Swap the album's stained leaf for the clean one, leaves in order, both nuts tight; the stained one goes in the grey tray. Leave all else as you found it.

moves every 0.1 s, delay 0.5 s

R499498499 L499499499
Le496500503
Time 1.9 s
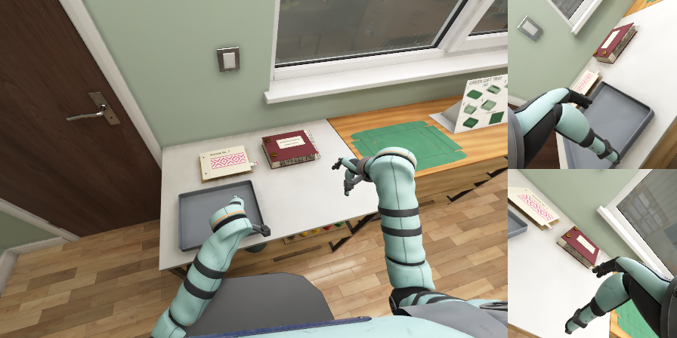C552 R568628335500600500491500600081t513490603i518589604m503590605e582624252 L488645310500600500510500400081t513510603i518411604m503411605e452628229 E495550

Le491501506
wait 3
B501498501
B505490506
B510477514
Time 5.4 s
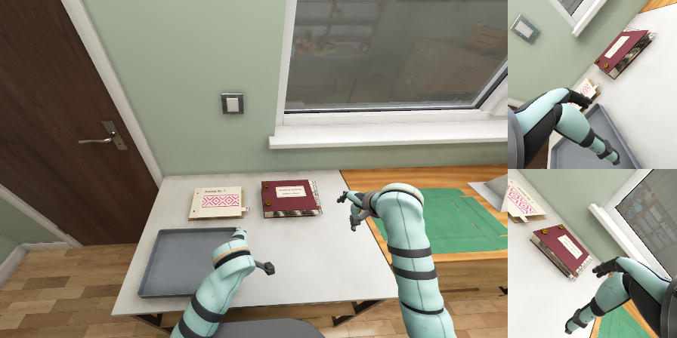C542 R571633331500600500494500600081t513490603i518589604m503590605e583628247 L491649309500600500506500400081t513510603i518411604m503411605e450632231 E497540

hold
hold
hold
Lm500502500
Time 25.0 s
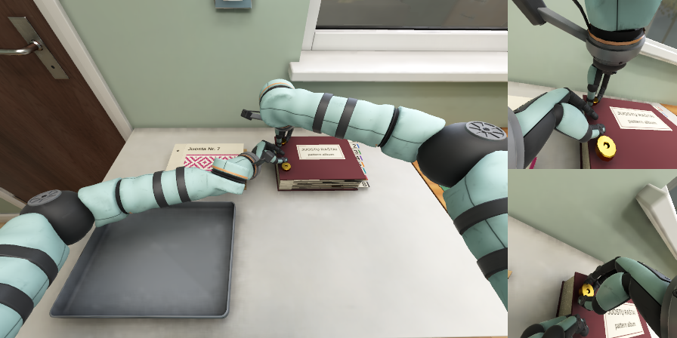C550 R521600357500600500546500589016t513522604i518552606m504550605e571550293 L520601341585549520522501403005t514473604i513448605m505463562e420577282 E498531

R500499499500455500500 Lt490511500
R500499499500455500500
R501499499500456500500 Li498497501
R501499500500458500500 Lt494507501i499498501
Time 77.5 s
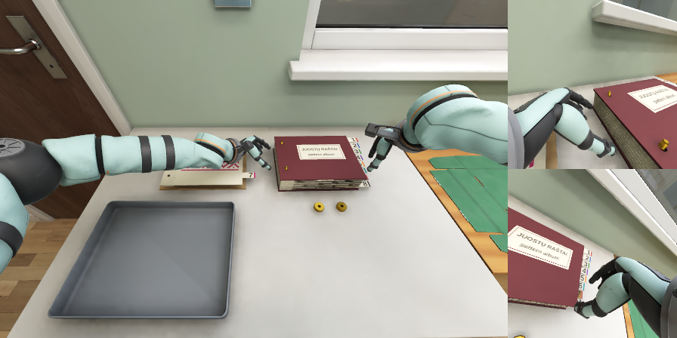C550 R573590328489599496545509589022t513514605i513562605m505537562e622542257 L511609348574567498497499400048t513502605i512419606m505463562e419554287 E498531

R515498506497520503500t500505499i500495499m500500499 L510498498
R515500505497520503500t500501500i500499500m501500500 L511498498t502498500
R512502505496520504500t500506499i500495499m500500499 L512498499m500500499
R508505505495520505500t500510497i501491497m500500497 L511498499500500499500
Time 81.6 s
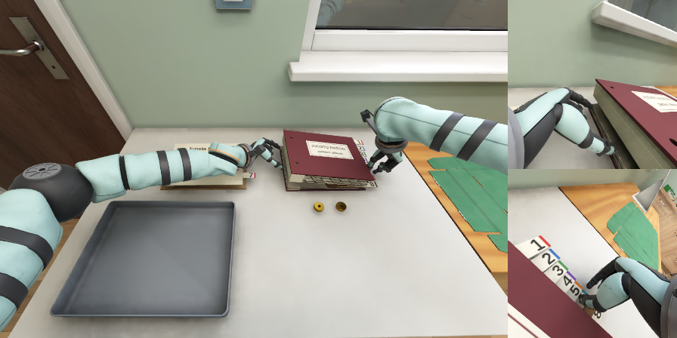C550 R587611338475597501597525502006t512526604i513552605m505537562e611549273 L519609349582557502502500400048t513501605i513419606m505463562e424566287 E498531

L501499501
hold
L502499501500500498500
L505500501500500495500
L507502501500500495500
L508502501500500495500
L508502501500500495500
L508501500500500495500t500501500
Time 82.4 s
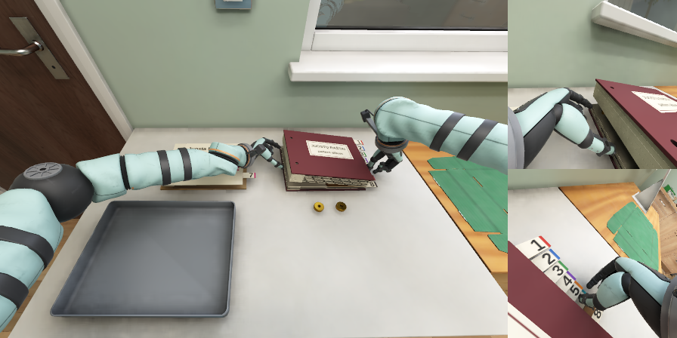C550 R587611338475597501597525502006t512526605i513552605m505537562e611549273 L519609350583556502502500400048t513501605i513419606m505463562e424567287 E498531

Rt502501499 L505501500t500502499
L502500500t499502499
hold
L501500500t499500500
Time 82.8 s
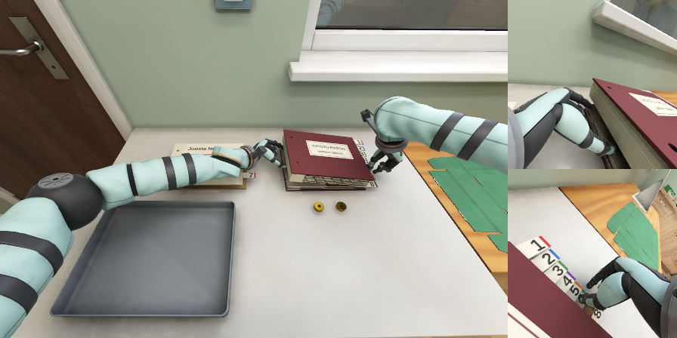C550 R587611338475597501597525502006t512526605i513552605m505537562e611549273 L522609350587550502502500400048t513501605i513419606m505463562e426571286 E498531

hold
hold
Lt499499500
R500506498499499505500 Lt498499500
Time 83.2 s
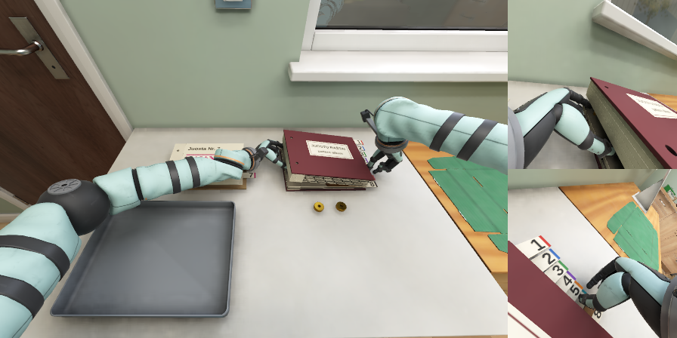C550 R587611338475597501597525502006t512526604i513552605m505537562e611549273 L524610350588547502502500400049t513503604i513419606m505463562e427574285 E498531

R501504497498499518500 Lt498498500
R502501498498500525500
R502500498499500523500t500501501 Lt500499500
R500499498500500520500
R499498498500500518500t499500500
R499497498500500518500t499499500 L499498498
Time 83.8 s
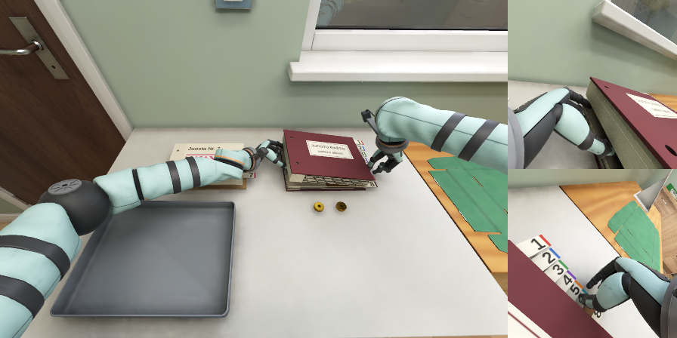C550 R587611338472596501596528503006t513526604i513552605m505537562e612549272 L524610350588547502502500400049t513503604i513419606m505463562e427574285 E498531

R498497499500500518500
R497497499500500517500t499499500 Lt501500500
R497495499500500515500
R497493499500500512500 Li501500499
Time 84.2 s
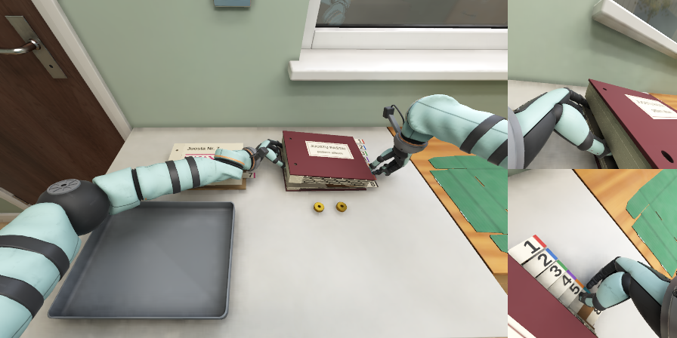C550 R586612337440580498580560502004t514527605i513552605m505537562e617551265 L524610350588547502502500400048t512502604i512419606m505463562e426574284 E498531

R497490498500500508500i501496500
R498488498500500505500
R498487498500500503500i501495499 Li502500500
R498487498500500502500i501494499 Lt502500500i502499500
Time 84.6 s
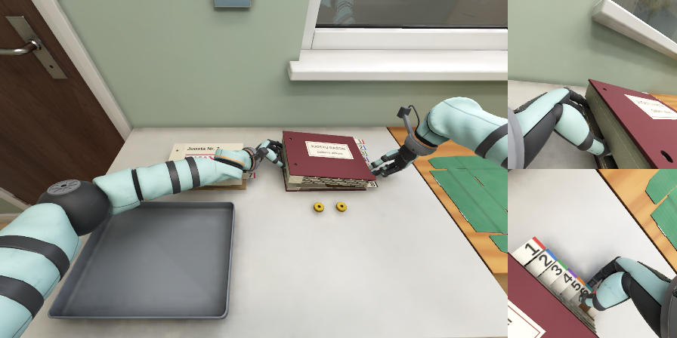C550 R585610337421561498561579502006t513527605i513555606m505537562e618554263 L524610350588547502502500400048t512502604i512419606m505463562e426574284 E498531

R499488499i500494498
R499491499
Ri500495498 Li500500501
R499497498
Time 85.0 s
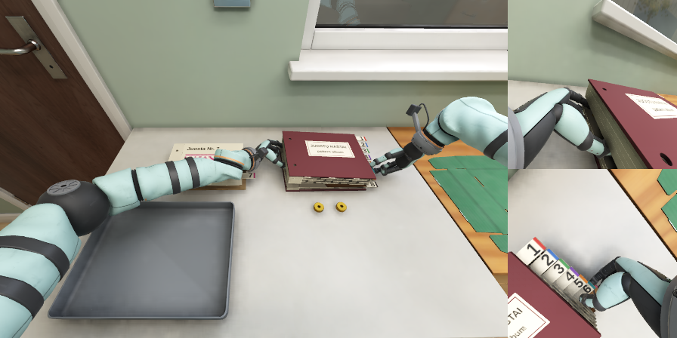C550 R584607337413550498550587501007t513526604i513556606m505537562e619554262 L524610350588547502502500400047t512502604i512420605m505463562e426574284 E498531

Lt502500501
hold
hold
R499492499i500496500 L499492498t502500500
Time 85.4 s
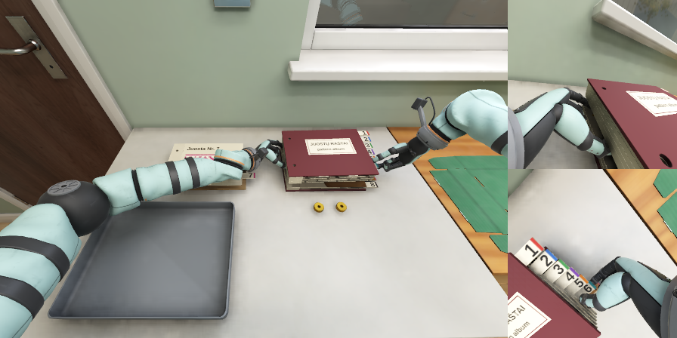C550 R584603337412548498548588501006t513526604i513553605m505537562e619553261 L524610350588547502502500400047t512502604i513420605m505463562e426574284 E498531

R499487499499500500500 L499486498499500499500t502501499
R499485498 L499484498
R499484498499500500500 L499484498498500500500t503500500e501482505
R499484499498500500500 L500484498t503500500e502481506
R499485499 L499483498499500499500e501485504
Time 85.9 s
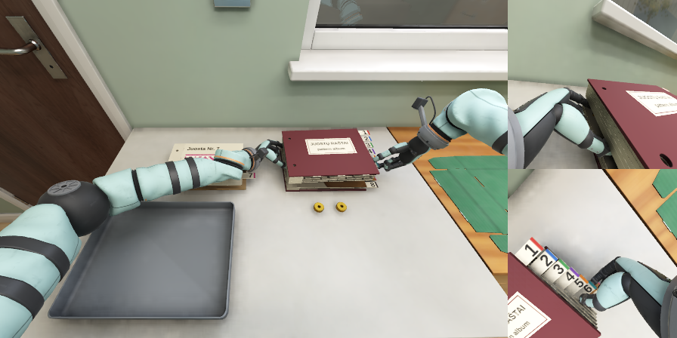C550 R584602337412548498548588501006t513526604i513552605m505537562e619553261 L524610350588547502502500400049t512502605i513419606m505463562e426574284 E498531

R496485499499500501500 L497484499499500496500
R492485498i501497498 L492484498500500494500
R479490498500498501500 L480489497500500496500
R466494499500497501500 L467493498500500498500i500500499
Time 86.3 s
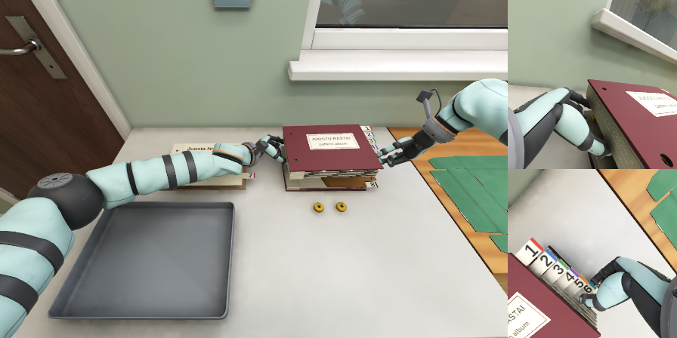C550 R584597337412548497548588500006t513526604i513552606m505537562e619550262 L524605350588547501502498400048t512502604i513420606m505463562e425570285 E498531

R459496499500497500500i500497499 L459497498500500498500t502500500
R458496498500497500500 L457498498
R458497498500496500500 L458498498i501500500
R458497498501496500500i500497500 L459498498t502500500i501501500
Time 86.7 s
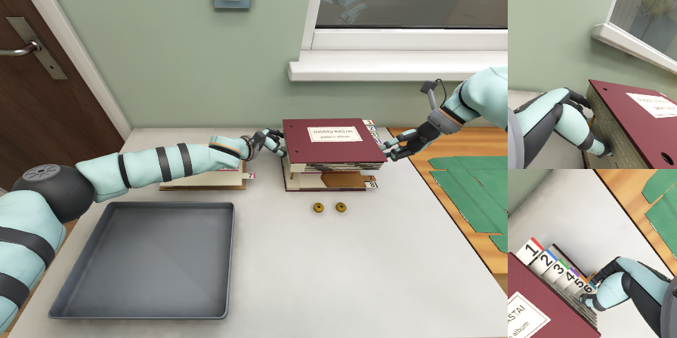C550 R583591337412547496547588498005t513526604i513552606m505537562e618548263 L523598349591542501502497400048t513502604i513420606m505463562e422567285 E498531

R458497498501497500500 L458498498500501499500
R458497499500497500500 L457498498
R457498499500497500500 L457498498i501501501
R457497499500497500500 L458499498t502500500
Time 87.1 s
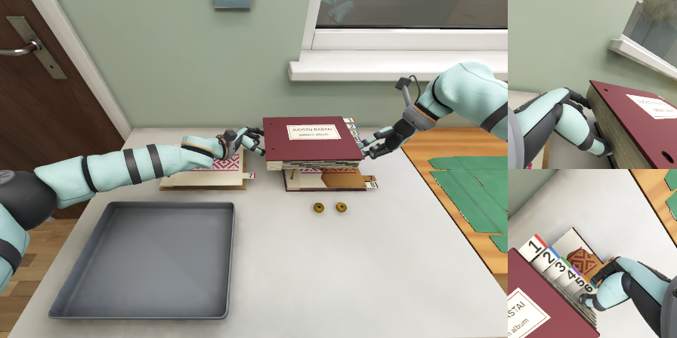C550 R567590337412546492547588500006t513526604i513552605m505537562e616549267 L506597349592540501503497400047t513502604i512420605m505463562e409565281 E498531

R458497498500496501500 L459498498500500499500
R459497498501496501500 L459498498i501499500e487489490
R459497498501497500500 L459498497t503499500i501498500e488489490
R459498498500497500500 L460498497e491489492
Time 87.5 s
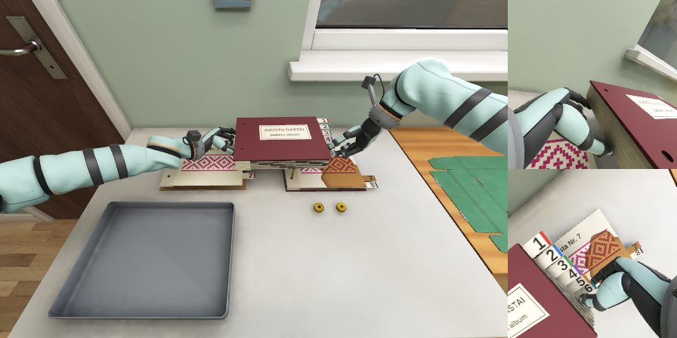C550 R548590336413547487547588503006t513526604i513553606m505537562e609550273 L488597349592539501502497400047t513502604i512421605m505463562e398559275 E498531

R462499499500497500500 L463499498e493493493
R466502499500497500500 L466502498500500501500t503501500
R470505498500497500500 L471504498500500503500
R474507498501497500500 L475504499500500504500
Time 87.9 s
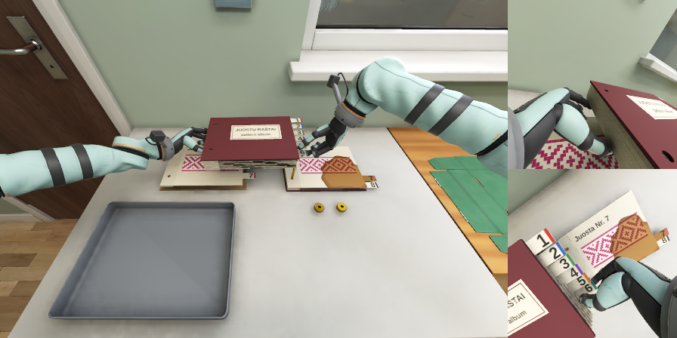C550 R529590336413546482546589506006t513526604i513553606m505537562e600551281 L469597349593538501502497400047t513502604i512421605m505463562e390553269 E498531

R479509499501498500500 L479505499500501504500
R483510499501498499500 L483506498500500504500i501501501
R488511498 L488506498500500504500t502500500
R492512498501500498500i501496498 L492506498500500505500
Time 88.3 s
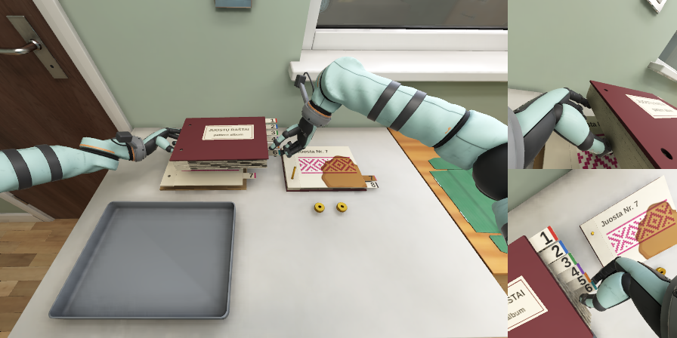C550 R512590336414547478546588508006t513526604i513553606m505537562e589552287 L452598348593538501502497400047t514500604i513418605m505463562e385549264 E498531

R494513498501500496500 L496505499500500505500i501499500
R496512499502500496500 L498504499500500504500
R498507499 L500502498500500503500
Ri500497500 L501499498
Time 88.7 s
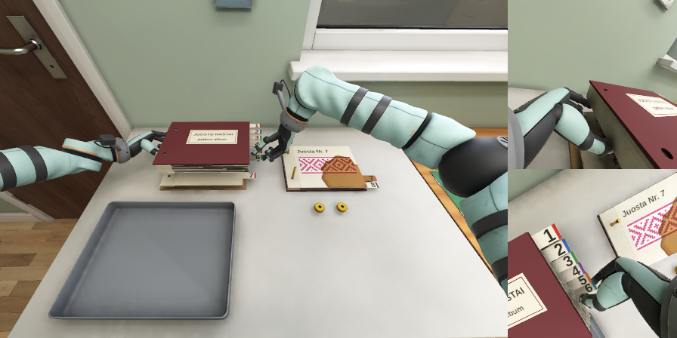C550 R502595336416548474547588510006t513526604i513553606m505537562e580554290 L442602348590543501502497400048t515501604i513418605m505463562e384548263 E498531

hold
hold
Li501501500
R501499498500500499500 L501498499
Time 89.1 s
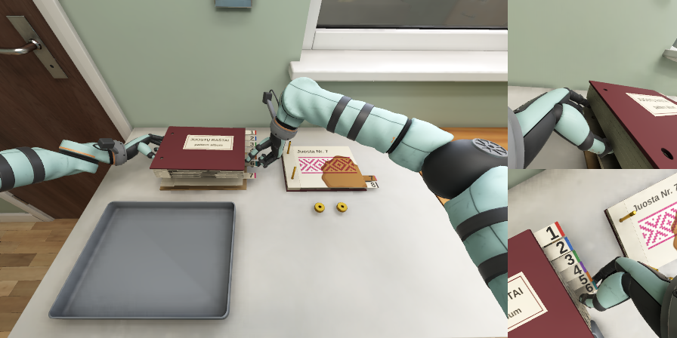C550 R499603336419552475551585512005t513526604i513552604m505537562e576557291 L439606348587549501502497400048t514501604i512417605m505463562e384547263 E498531

R500502498501500499500i500497500 L501499499501500500500
R499503498502500499500 L500499499502500500500i501502499
R500504498503500498500 L500498499502500500500
R500504498503500498500 L501498498502500500500i501503499
R499504498502500499500i500497499 L501498498i501503500
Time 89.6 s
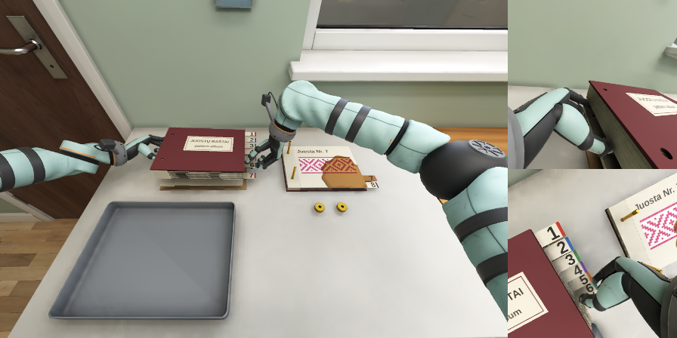C550 R499603336419552475551585512006t513526604i513552605m505537562e576557291 L438606348587550501502497400048t514501604i513417605m505463562e384547263 E498531

R499502498502500499500 L501498499501500500500
L501498499
Ri500497499 Lt502501501i501501501
Li501501501
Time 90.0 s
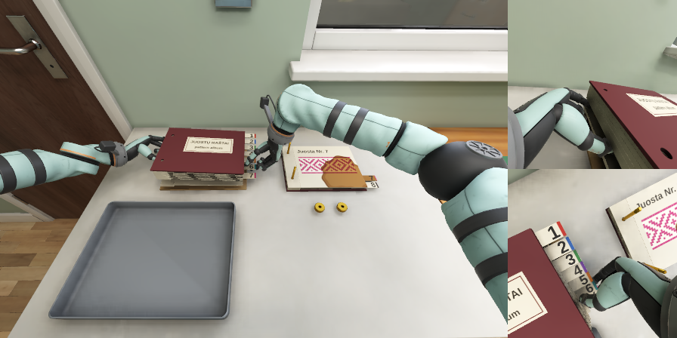C550 R498605335420555476553584514006t513526604i513553606m505537562e576557291 L438606349587550502502499400046t514501604i513420605m505463562e384549263 E498531

Lt502500500
R501499499 Lt502500500
R501501499 Li501501501
R500502499 L501498498501500501500
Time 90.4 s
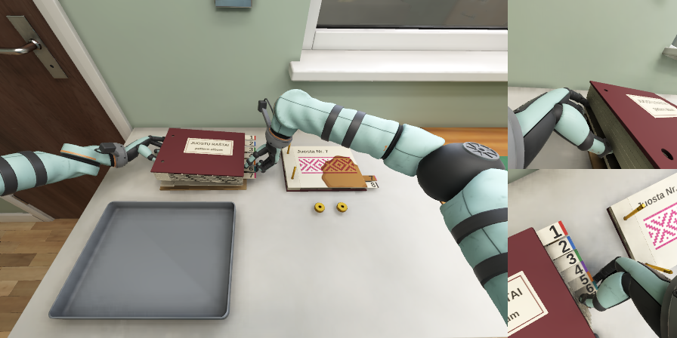C550 R498607335421557478554582516006t513526604i513553606m505537562e576558291 L438607349587549502502501400046t514501604i513422604m505463562e384550263 E498531

R501501499500500501500 Li501500501
R501501499 Li500499500
R502500499i500498499 L500497499
R504500499500500500500 L499497499
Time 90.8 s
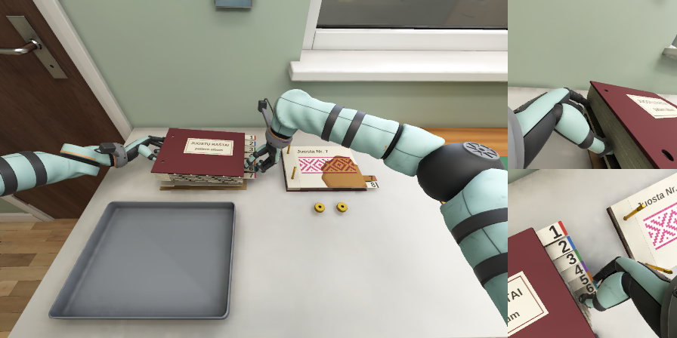C550 R498607335421557478554582516006t513526604i513552605m505537562e576558291 L438607349587549502502501400047t514502605i513422605m505463562e383550263 E498531

R509499498500500498500 L497497499t502500499i501499500
R513497498501500496500i500502501 L497498499
R513494499502498493500 L497498498
R511491499503496491500 L497499498t502499500i500499500
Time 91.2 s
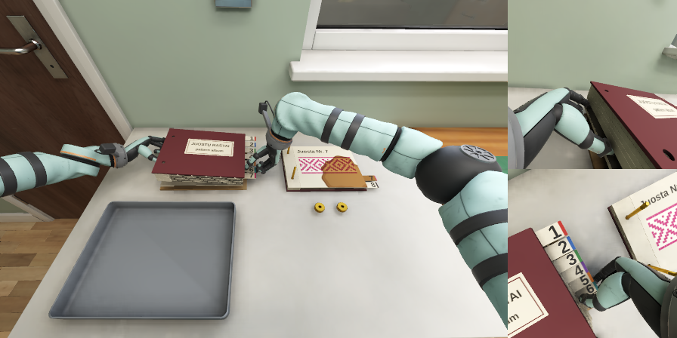C550 R498609336420556478554583516005t513526604i513551605m505537562e576559291 L438607349587550503502501400048t514502605i513420606m505463562e383550262 E498531

R507486498503493491500i500501500 L497501499t503500500
R503482498502491493500 L497501499
R501487499501493496500 L494499499t502499501i499501500
R501495499 L490497498500501500500t498500501
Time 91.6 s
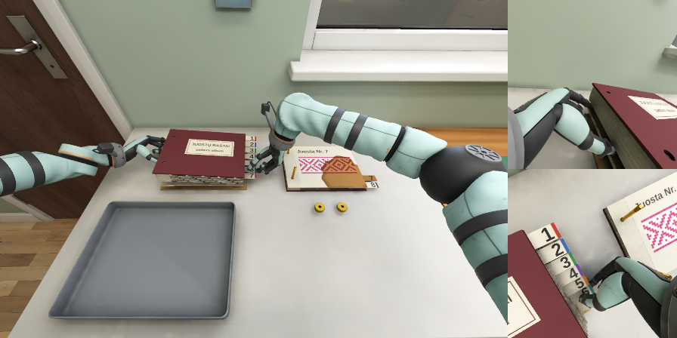C550 R501609336422558478556581516005t513526604i513550604m505537562e578558290 L437607349587550503502501400048t514502604i513420606m505463562e383550262 E498531

L490491495500507501500
L491485493500513502500t497500500
L492483492499516502500
L493484491499515502500
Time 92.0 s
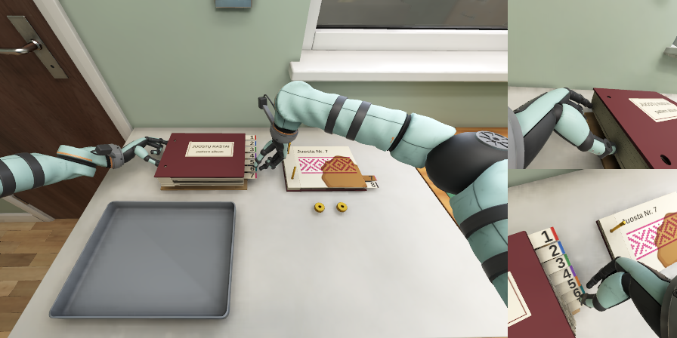C550 R504604336432569474564573525005t513526604i513552605m505537562e576553291 L435608349587550503502502400048t516502604i513418606m505463562e383550262 E498531

L495489494500509502500
hold
hold
hold
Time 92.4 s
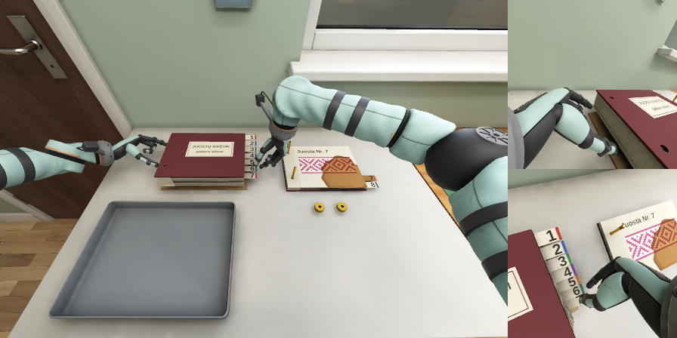C550 R504603336434570472564572527006t513526604i513552605m505537562e575552292 L430605347586551494492502400048t514502605i512419606m505463562e384548263 E498531

hold
hold
R502498499 L502497498
R503499499 L503497497
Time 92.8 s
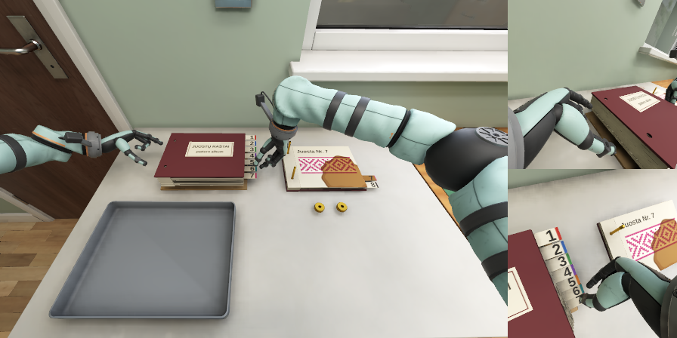C550 R504603336434570472564572527006t513526604i513552605m505537562e575552292 L427601345583553481478501403048t513502605i512419606m505463562e385546265 E498531

hold
L501498499
hold
R500497499501500501500t500497500i499503500 L501497499500499500500
R501493498507498503500 L501490498500493501500
R502488497513497504500 L501482497500486502500
R502485497516496505500i500502500 L501479496500484503500
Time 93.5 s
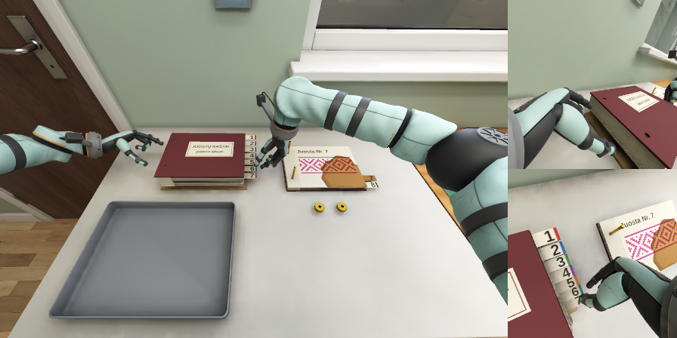C550 R505604336434570472564572527006t513526604i513552605m505537562e576552292 L428601344583553481478501403048t513502605i512419606m505463562e385546265 E498531

R501486498516495506500 L501479496500483503500
R501487499516496506500 L504481497500483502500
R502488498516496505500 L509483498500485502500
R502487498515496505500 L520486499500490503500
R505487498514496505500 L532490501500497504500
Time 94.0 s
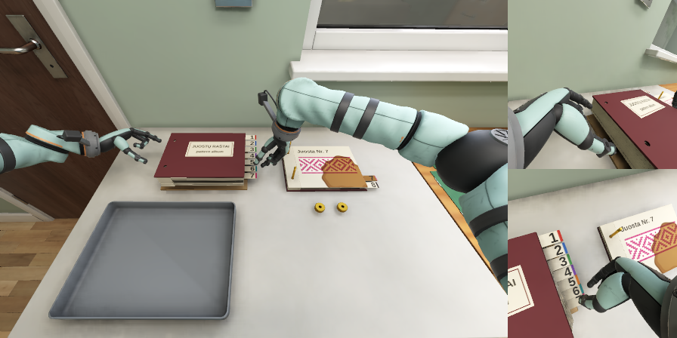C550 R505601335432570478561571536009t513524604i513554605m505537562e580551290 L428598344584554490489500401048t513502605i512419606m505463562e382541260 E498531

R513490497511499503500 L542495502500501505500
R524493497505502500500 L548497502500502505500
R535494497498506497500 L550497501499503505500
R544496496493510495500 L551497501499503504500
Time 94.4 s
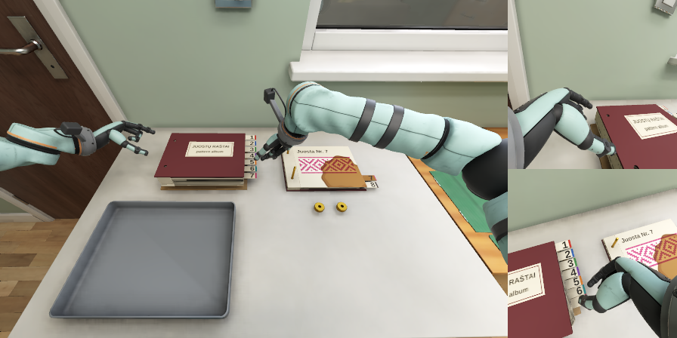C550 R505596336427568490552564557010t513524604i513555605m505537562e589553287 L430590344581557511514500401048t513502605i512419606m505463562e378534253 E498531

R547497496491511493500 L551497502500503504500
R548498497491511493500 L550498502500503505500e531496526
R549498497491511493500 L549498502500502505500e533497525
R550498496490511493500 L550498501500502504500e536495523
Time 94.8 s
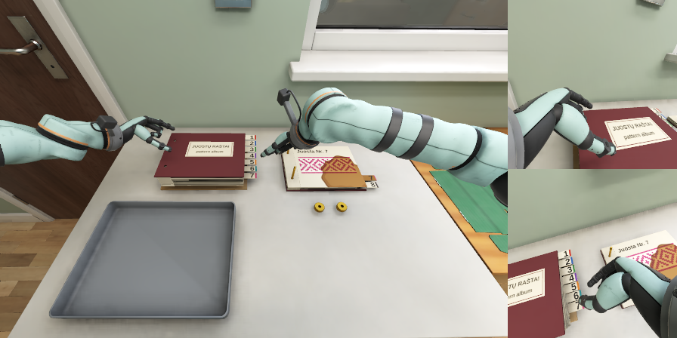C550 R510592335425566500549556567010t513524604i513556605m505537562e597553283 L447588345577562512515501401048t513502605i512419606m505463562e384529259 E498531

R549498496490511493500 L550497501500503504500e542492522
R548498497491511493500 L549497501500503505500e546491520
R549498497491511493500 L549497502500503505500e546495517
R549498497491511493500 L549498502500502504500
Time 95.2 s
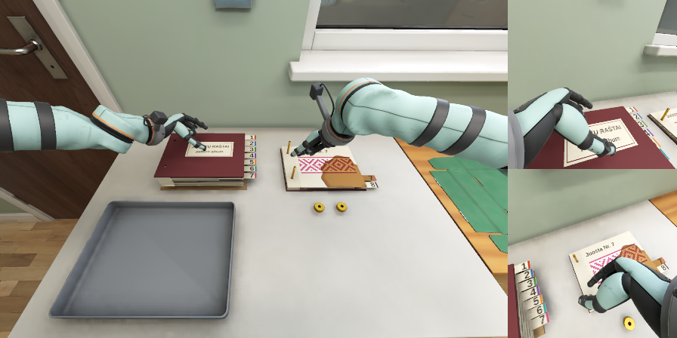C550 R531591334431573503563558552010t513524604i513556605m505537562e606546276 L469588346573568508511500401048t513502605i512419606m505463562e396524270 E498531

R547497497491511492500 L548498501500502504500
R546500496491510492500 L545502501500502504500
R541506497492509492500 L536511501500502503500
R532516498494507492500 L525522500500501502500
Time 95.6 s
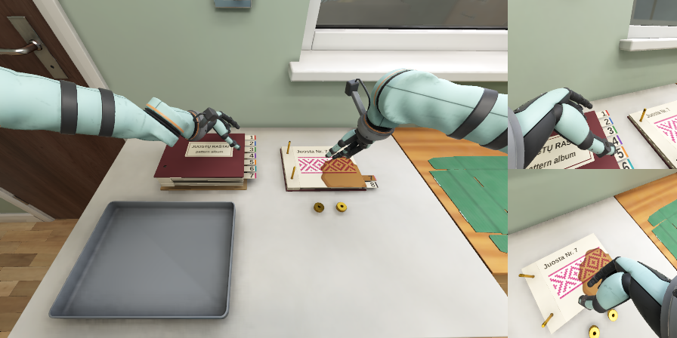C550 R553591333440580503576557532010t513524604i513556605m505537562e613541269 L491588347568573505506500400048t513502605i512419606m505463562e414520279 E498531

R520529499497504491500 L512534500
R510536499499502490500 L503540499e502540511
R503523499500500493500 L498526499e501525506
R500506499 Le500510502
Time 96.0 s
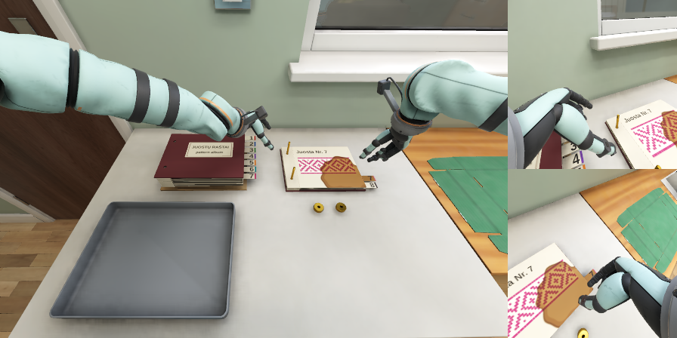C550 R575592332449586501585551511010t513524604i513556605m505537562e616538265 L512589349563577501503500400048t513502605i512419606m505463562e435518284 E498531

R499498498501500500500 L499497497
hold
hold
hold
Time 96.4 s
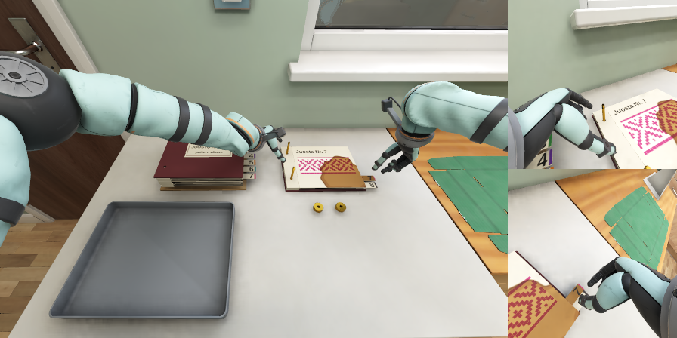C550 R586604332460592499592540501010t513524604i513556605m505537562e616542266 L520603349562579501502499400048t513502605i512419606m505463562e441530288 E498531

L498500499
R498498500 L497500499
R497498500 L497499499
hold
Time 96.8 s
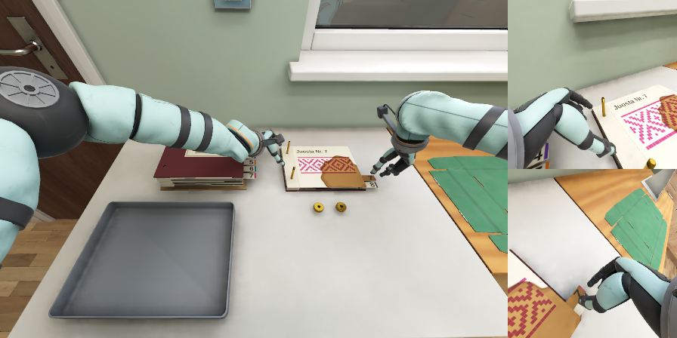C550 R586606332462592500592538502010t513524604i513556605m505537562e616543266 L520605349562579501502500400048t513502605i512419606m505463562e441533289 E498531

hold
R500503499500500497500 L500501499
R500509499500500493500 L500504499
R498510499500500492500 L500505499500501501500
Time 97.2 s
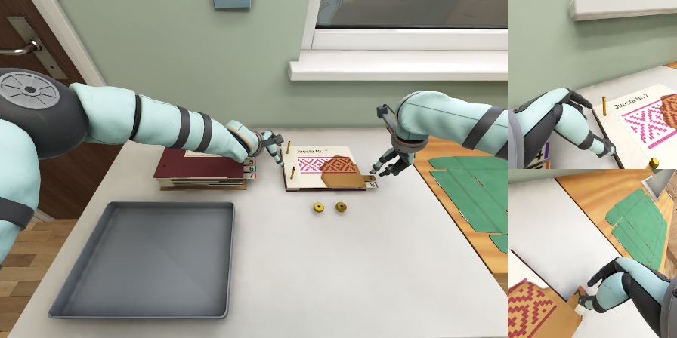C550 R586606332462592499592538502010t513524604i513556605m505537562e616543266 L519606349562579501502500400048t513502605i512419606m505463562e440533289 E498531

R496507499501500493500 L500505499
R497505499501500494500 L500505498
R497504499500500496500 L500505498
hold
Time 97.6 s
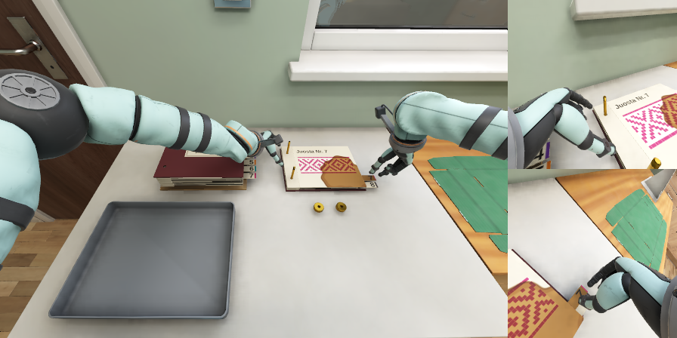C550 R586607332464593499593536501010t513524604i513556605m505537562e615543267 L519606349562579501502500400048t513502605i512419606m505463562e440533289 E498531

R499501498500500499500t500499500
hold
hold
hold
